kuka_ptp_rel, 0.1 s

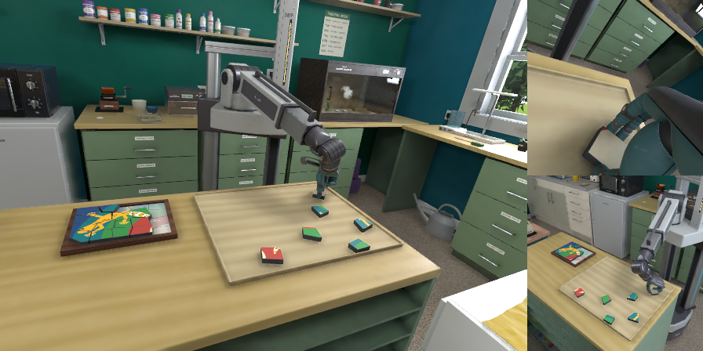R joints -38 74 109 28 -99 -131, 387 358 23, 0 0 -100, -97 23 0, 37, tips 16 19 121, 24 71 123, 6 71 123, -8 30 74, -17 31 66. Torso joints 703. Base. Camera 1405 136 490, -92 0 -38, -4 100 9

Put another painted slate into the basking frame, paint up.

PTP_REL {A1 0.06, A2 1.06, A3 -1.5, A4 0.06, A5 -0.96, A6 0.46}
GRIP(21.3)
SET_little({little_x 0.6, little_y -1.3, little_z -1.1})
